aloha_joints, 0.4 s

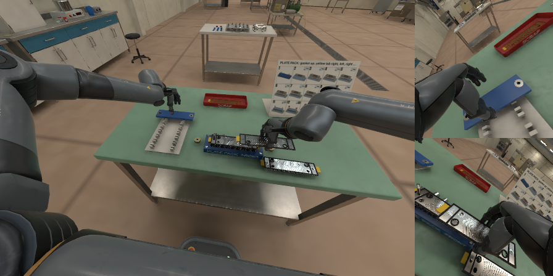R joints 79 86 -80 121 -115 54 -114, 516 -171 118, 2 8 -100, 100 1 2, 53, tips 17 10 124, 26 79 125, 6 79 125, -15 79 121. L joints 98 66 -119 91 75 -27 61, 711 273 92, 1 -7 -100, -100 1 -1, 71, tips 17 -3 123, 28 -90 125, 6 -91 125, -17 -90 121. Torso joints 640. Base. Camera 128 11 542, 65 9 -75, 14 -99 0
[1.708, 1.157, -2.070, 1.586, 1.307, -0.476, 1.056, 0.74, 0.017, -0.003, 0.123, 0.028, -0.090, 0.125, 0.006, -0.091, 0.125, -0.017, -0.090, 0.121, 1.384, 1.506, -1.402, 2.118, -2.011, 0.937, -1.998, 0.55, 0.017, 0.010, 0.124, 0.026, 0.079, 0.125, 0.006, 0.079, 0.125, -0.015, 0.079, 0.121, 0.640, 0.000, 0.000, 0.000]

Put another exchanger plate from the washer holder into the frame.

[1.709, 1.159, -2.070, 1.588, 1.306, -0.476, 1.058, 0.75, 0.017, -0.002, 0.123, 0.027, -0.091, 0.125, 0.006, -0.090, 0.125, -0.016, -0.091, 0.121, 1.436, 1.161, -1.366, 1.969, -2.093, 1.103, -1.842, 0.39, 0.018, 0.030, 0.122, 0.026, 0.069, 0.124, 0.006, 0.073, 0.124, -0.015, 0.076, 0.121, 0.640, 0.000, 0.000, 0.000]
